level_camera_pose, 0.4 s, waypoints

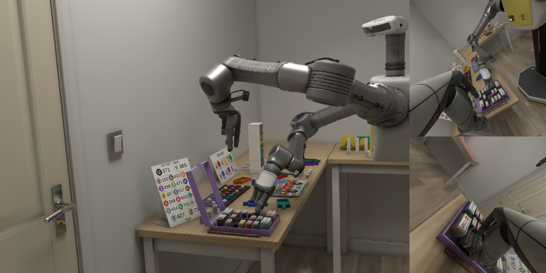R 173 563 1698, -35 94 2, -39 -12 -91, 17, tips 15 28 133, 16 74 135, 7 49 68, -11 46 61. L 75 262 1441, -1 100 1, -30 0 -95, 29, tips 14 -20 134, 17 -82 136, 7 -47 80, -11 -43 71. Base. Camera 609, -1 16 99, 100 6 0
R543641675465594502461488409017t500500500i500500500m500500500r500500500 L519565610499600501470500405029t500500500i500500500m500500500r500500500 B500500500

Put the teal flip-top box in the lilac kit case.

R541643674481598507460499408002t499511497i502488497m500499501r500499500 L519566610499600501470500405028
